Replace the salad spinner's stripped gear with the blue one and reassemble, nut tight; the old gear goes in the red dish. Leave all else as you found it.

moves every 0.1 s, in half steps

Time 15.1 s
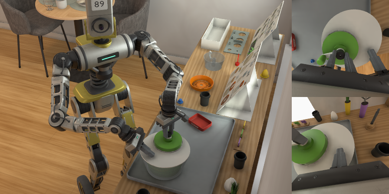C537 R505829570572566480475499403000e398805603 L523819593500600500433500426026e531783662

L501500498500388500500
L501500498500388500500
L501500498500388500500e500500500
L501500498500388500500
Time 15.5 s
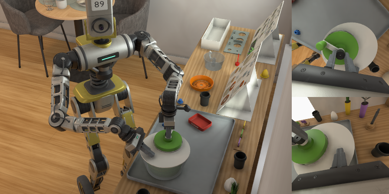C537 R505829570572566480475499403000e398805603 L523819593500600500510500400026e531783662

L501500498500388500500
L498500499500388500500
L499500497500390500500
L499500497500398500500
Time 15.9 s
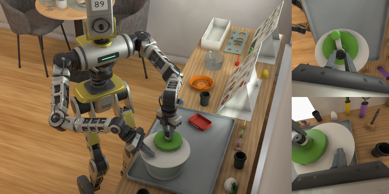C537 R505829570572566480475499403000e398805603 L523819593500600500580500439026e530784662

L501500498500434500500
hold
L500500500500496500500
hold
hold
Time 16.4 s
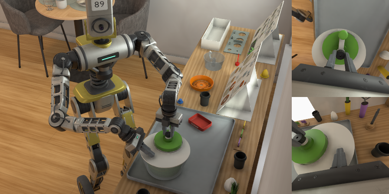C537 R505829570572566480475499403000e398805603 L523819593500600500590500456026e530785662

L499500497500504500510
L499500497500514500500
L500500500500550500500
L502502501500588500500
